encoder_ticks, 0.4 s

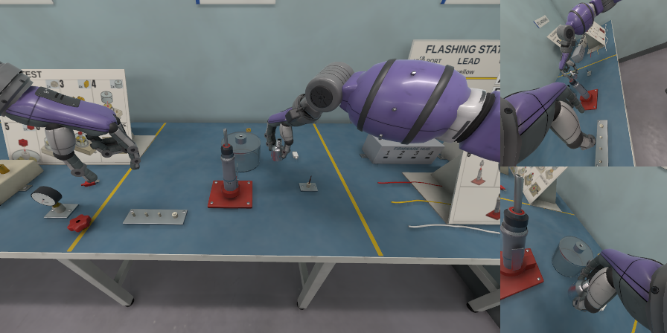R joints 126 35 -91 85 78 -55 23, 647 -77 107, 1 0 -100, 85 53 1, 29, tips 16 21 124, 24 66 125, 6 65 125, -10 41 57. L joints 141 77 -89 115 114 -70 -21, 451 236 203, 0 1 -100, -49 87 0, 32, tips 15 -14 124, 15 -79 126, 6 -44 74, -10 -40 65. Torso joints 306. Base. Head 0 40. Camera 203 0 416, 77 0 -64, 0 -100 0
3481,2447,1014,3020,2933,1420,2306,29,16,21,124,24,66,125,6,65,125,-10,41,57,3658,2922,1034,3361,3348,1255,1805,32,15,-14,124,15,-79,126,6,-44,74,-10,-40,65,306,0,0,2048,2049,2504

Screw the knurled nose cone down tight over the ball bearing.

3558,2401,1066,2986,3119,1344,2087,14,17,34,122,23,59,124,6,60,123,-10,43,56,3663,2921,1032,3360,3349,1253,1806,32,14,-15,125,15,-79,126,6,-44,74,-10,-40,66,304,0,0,2048,2048,2504
